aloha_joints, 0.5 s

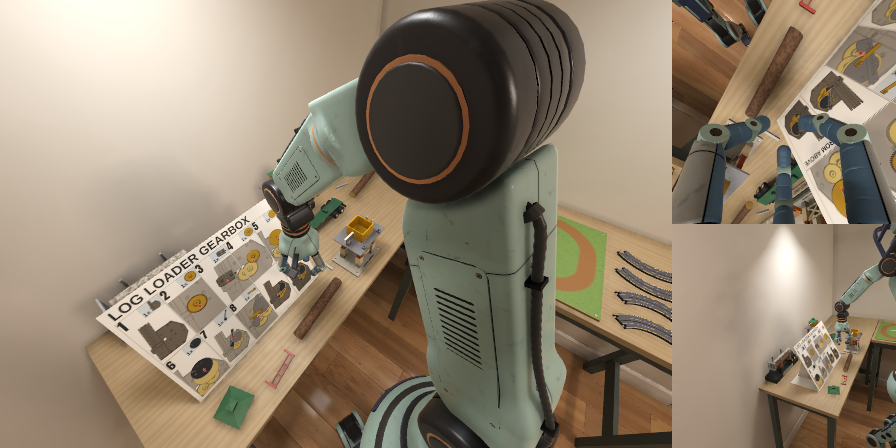R joints -12 15 117 -3 42 -17, 394 81 158, -2 -2 -100, 85 52 -3, 38, tips 0 -26 146, 24 14 146, -23 13 146. Torso joints 289. Base. Camera 41 174 719, 59 -31 -74, -46 -89 0
[-0.207, 0.266, 2.050, -0.060, 0.728, -0.297, 0.27, 0.000, -0.026, 0.146, 0.024, 0.014, 0.146, -0.023, 0.013, 0.146, 0.289, 0.000, 0.000, 0.000]

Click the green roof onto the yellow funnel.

[-0.497, 0.280, 2.128, -0.110, 0.647, -0.046, 0.28, 0.000, -0.028, 0.146, 0.025, 0.014, 0.146, -0.025, 0.014, 0.147, 0.289, 0.000, 0.000, 0.000]
